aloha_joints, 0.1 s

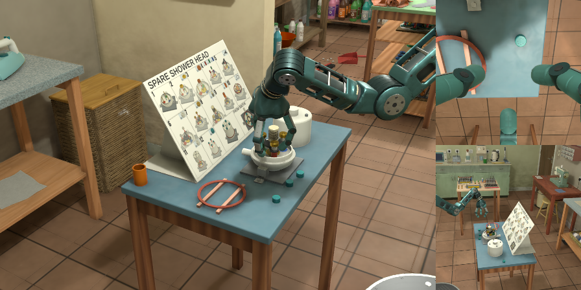R joints -1 39 80 -39 -102 -122, 589 -53 171, 0 0 -100, -33 94 0, 52, tips 0 -34 153, 29 17 152, -30 17 153. Torso joints 730. Base. Camera 872 990 766, -13 -87 -48, -99 16 -2
[-0.026, 0.686, 1.398, -0.674, -1.782, -2.131, 0.35, 0.000, -0.034, 0.153, 0.029, 0.017, 0.152, -0.030, 0.017, 0.153, 0.730, 0.000, 0.000, 0.000]

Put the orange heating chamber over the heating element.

[-0.026, 0.699, 1.360, -0.670, -1.766, -2.119, 0.35, 0.000, -0.034, 0.153, 0.030, 0.017, 0.153, -0.030, 0.017, 0.153, 0.730, 0.023, 0.000, -0.001]
